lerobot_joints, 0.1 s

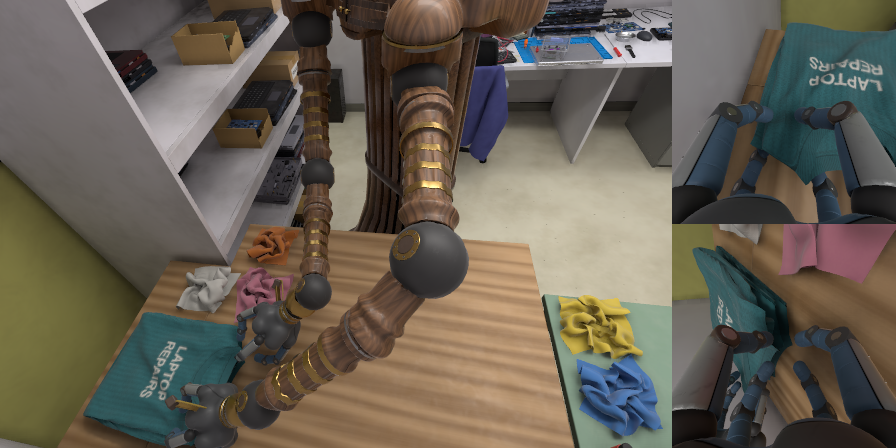R joints -54 42 -7 56 -41 -88 -57, 678 314 837, 68 -26 -69, -20 83 -51, 49, tips 0 -35 179, 34 0 179, 0 34 179, -35 0 179. L joints 55 89 -130 76 3 13 -139, 863 410 851, 63 -44 -64, -3 -84 55, 50, tips 0 35 179, 35 0 179, 0 -35 179, -35 0 179. Torso joints 353. Base. Camera 589 790 1699, -28 -61 -74, -84 53 -11
{"right_j1.pos": -53.9, "right_j2.pos": 41.8, "right_j3.pos": -6.7, "right_j4.pos": 55.6, "right_j5.pos": -41.2, "right_j6.pos": -87.9, "right_j7.pos": -56.8, "right_grip.pos": 25, "right_thumb_x.pos": 0.0, "right_thumb_y.pos": -34.7, "right_thumb_z.pos": 178.8, "right_index_x.pos": 34.3, "right_index_y.pos": 0.1, "right_index_z.pos": 178.9, "right_middle_x.pos": -0.2, "right_middle_y.pos": 34.3, "right_middle_z.pos": 178.7, "right_ring_x.pos": -35.0, "right_ring_y.pos": 0.0, "right_ring_z.pos": 178.5, "left_j1.pos": 55.2, "left_j2.pos": 88.8, "left_j3.pos": -130.5, "left_j4.pos": 76.1, "left_j5.pos": 2.9, "left_j6.pos": 13.0, "left_j7.pos": -138.8, "left_grip.pos": 25, "left_thumb_x.pos": 0.0, "left_thumb_y.pos": 34.5, "left_thumb_z.pos": 178.7, "left_index_x.pos": 34.8, "left_index_y.pos": 0.1, "left_index_z.pos": 179.1, "left_middle_x.pos": -0.2, "left_middle_y.pos": -34.6, "left_middle_z.pos": 178.7, "left_ring_x.pos": -34.8, "left_ring_y.pos": 0.0, "left_ring_z.pos": 178.8, "t1.pos": 352.8, "forward.pos": 0.0, "left.pos": 0.0, "turn_left.pos": 0.0}

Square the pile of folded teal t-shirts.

{"right_j1.pos": -53.9, "right_j2.pos": 41.8, "right_j3.pos": -6.7, "right_j4.pos": 55.6, "right_j5.pos": -41.2, "right_j6.pos": -87.9, "right_j7.pos": -56.8, "right_grip.pos": 25, "right_thumb_x.pos": 0.0, "right_thumb_y.pos": -34.7, "right_thumb_z.pos": 178.9, "right_index_x.pos": 35.2, "right_index_y.pos": -0.2, "right_index_z.pos": 179.1, "right_middle_x.pos": 0.0, "right_middle_y.pos": 34.7, "right_middle_z.pos": 178.9, "right_ring_x.pos": -34.9, "right_ring_y.pos": 0.1, "right_ring_z.pos": 178.6, "left_j1.pos": 55.5, "left_j2.pos": 88.6, "left_j3.pos": -130.4, "left_j4.pos": 76.1, "left_j5.pos": 2.8, "left_j6.pos": 13.1, "left_j7.pos": -139.0, "left_grip.pos": 26, "left_thumb_x.pos": 0.0, "left_thumb_y.pos": 35.2, "left_thumb_z.pos": 179.3, "left_index_x.pos": 35.5, "left_index_y.pos": 0.2, "left_index_z.pos": 179.1, "left_middle_x.pos": 0.0, "left_middle_y.pos": -34.8, "left_middle_z.pos": 178.8, "left_ring_x.pos": -35.8, "left_ring_y.pos": -1.1, "left_ring_z.pos": 179.4, "t1.pos": 352.8, "forward.pos": 0.2, "left.pos": 0.0, "turn_left.pos": 0.0}
